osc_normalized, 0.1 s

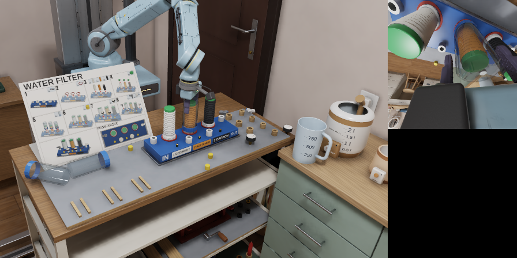R 584 81 961, -2 0 -100, -54 84 1, 72. Base. Camera 1547 -616 1584, -69 52 -51, 58 81 5

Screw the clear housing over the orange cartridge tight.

[0.027, 0.038, 0.001, 0.005, 0.001, 0.344, -1.00, 0.000, 0.000, 0.000]
